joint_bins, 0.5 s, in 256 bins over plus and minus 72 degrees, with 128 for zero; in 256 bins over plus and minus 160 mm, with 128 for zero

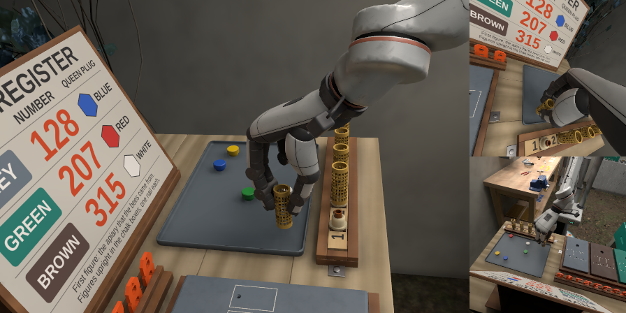R joints 0 0 122 -46 31 49, 606 -40 73, 3 -1 -100, 89 -45 3, 14, tips 21 49 177, 34 84 178, 9 84 178, -14 58 81, -31 59 74. Torso joints 431. Camera 479 542 498, 28 -82 -50, -96 -27 -9

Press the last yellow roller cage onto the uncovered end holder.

123 105 142 117 150 142 1 129 133 126 128 126 127 127 125 126 128 129 127 128 128 127 128
